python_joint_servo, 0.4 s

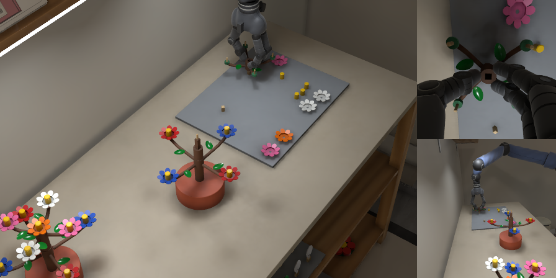R joints 115 45 -128 90 -71 19 -31, 826 -419 71, -2 1 -100, -96 28 2, 16, tips 0 -20 177, 15 19 178, -15 18 178. Torso joints 551. Base. Camera 306 1153 1390, 27 -65 -71, -93 -36 -3
arm.servo_j([2.016, 0.780, -2.238, 1.576, -1.232, 0.324, -0.542])
arm.gripper.move(0.016)
arm.move_thumb(0.000, -0.020, 0.177)
arm.move_index(0.015, 0.019, 0.178)
arm.move_middle(-0.015, 0.018, 0.178)
torso.move(0.551)
base.move(0.000, 0.000, 0.000)

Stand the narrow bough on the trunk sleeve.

arm.servo_j([2.029, 0.779, -2.234, 1.573, -1.248, 0.335, -0.556])
arm.gripper.move(0.001)
arm.move_thumb(0.000, -0.014, 0.174)
arm.move_index(0.015, 0.014, 0.177)
arm.move_middle(-0.015, 0.014, 0.177)
